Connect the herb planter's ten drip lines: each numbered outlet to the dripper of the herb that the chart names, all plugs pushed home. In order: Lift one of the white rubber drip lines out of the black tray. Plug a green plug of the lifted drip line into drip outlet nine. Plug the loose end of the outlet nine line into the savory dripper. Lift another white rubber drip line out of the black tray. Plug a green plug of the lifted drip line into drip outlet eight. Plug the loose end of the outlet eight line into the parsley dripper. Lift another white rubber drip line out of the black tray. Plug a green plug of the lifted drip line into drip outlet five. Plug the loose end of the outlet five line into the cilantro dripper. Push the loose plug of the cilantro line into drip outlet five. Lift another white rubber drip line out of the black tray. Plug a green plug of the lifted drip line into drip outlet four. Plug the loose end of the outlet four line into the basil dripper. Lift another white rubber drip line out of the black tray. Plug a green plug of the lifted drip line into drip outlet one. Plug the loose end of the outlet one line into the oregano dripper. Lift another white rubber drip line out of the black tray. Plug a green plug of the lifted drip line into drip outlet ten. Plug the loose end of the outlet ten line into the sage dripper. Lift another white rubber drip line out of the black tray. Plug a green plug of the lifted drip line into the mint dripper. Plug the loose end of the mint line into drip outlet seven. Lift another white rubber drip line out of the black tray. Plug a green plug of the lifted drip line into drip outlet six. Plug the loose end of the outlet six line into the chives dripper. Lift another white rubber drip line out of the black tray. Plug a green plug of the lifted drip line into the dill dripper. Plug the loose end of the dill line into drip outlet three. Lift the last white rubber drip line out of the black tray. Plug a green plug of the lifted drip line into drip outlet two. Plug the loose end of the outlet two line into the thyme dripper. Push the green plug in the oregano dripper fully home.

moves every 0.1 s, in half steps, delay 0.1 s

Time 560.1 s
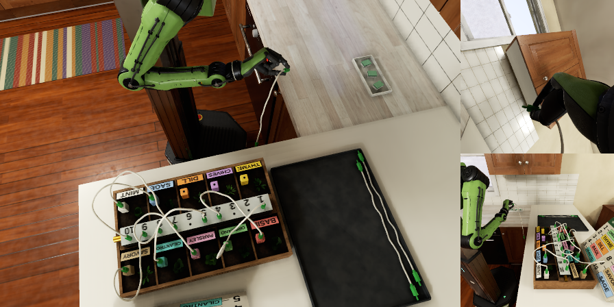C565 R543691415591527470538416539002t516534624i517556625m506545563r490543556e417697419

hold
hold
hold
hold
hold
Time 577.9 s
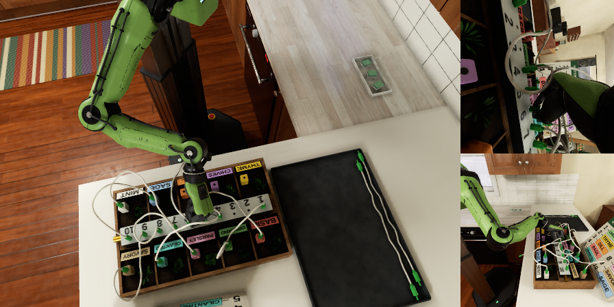C565 R467723299450574456563497423000t511536624i516557627m507545563r490543556e407676365

hold
hold
R490504500500500504500
R486506500
R486510500
R486516500502500504500
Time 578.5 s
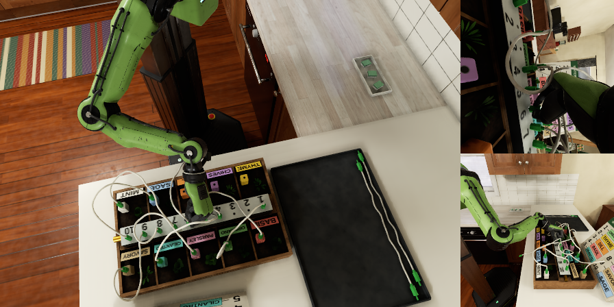C565 R467723300450574455564497423000t512536624i516558627m507545563r490543556e406675365

hold
hold
hold
hold
hold
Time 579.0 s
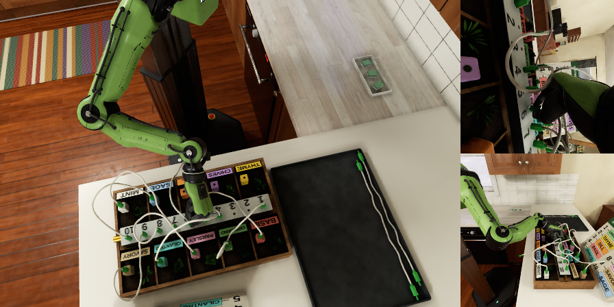C565 R467723300450574455564497424000t511537623i516558627m507545563r490543556e406675365

hold
hold
R488514498
R488514496
R488518496504502502500
R486524496
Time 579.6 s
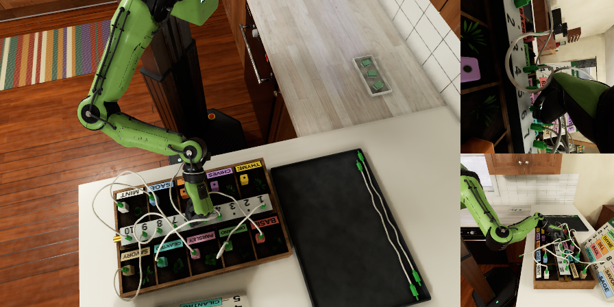C565 R467723300450574455564497424000t511537623i516558627m507545563r490543556e407676365

R484528496
R482532496
R482530496504502506500
R480528496
hold
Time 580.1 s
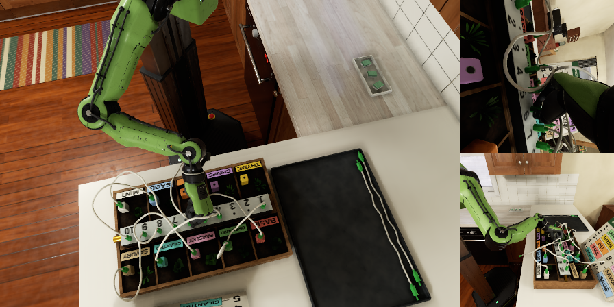C565 R467724300452576456564496424000t510537623i516558627m507545563r490543556e407676366

R484524494504502508500
R486512494502502508500
R490500494500502510500
R490498494
hold
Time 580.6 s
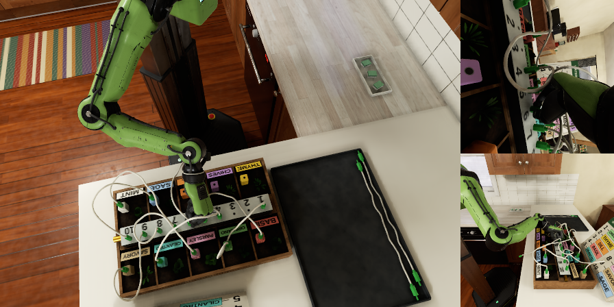C565 R467724300451575456564496423000t511537624i516558627m507545563r490543556e407676365

hold
R490502498
hold
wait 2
Rt506527489i506468485m500500501r500500501
Rt505512495i503484493m500498503r500499504
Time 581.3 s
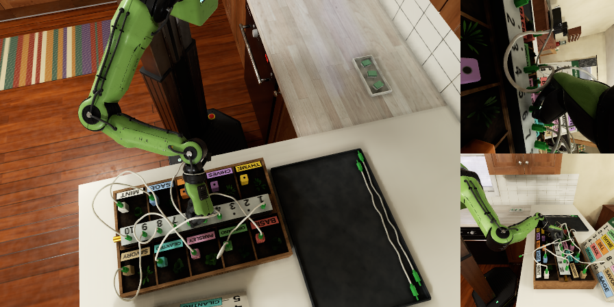C565 R467724300450575456564497423000t512536624i516558627m507545563r490543556e407676365

Rt504495500i500504498m500500506r500499505
Rt503489501i499511499m500499506r500497507
Rt502488501i498512499m500500505r500498507
Rt500491500i498510499m500500502r500499505
Rt500497500i499506499m500500502
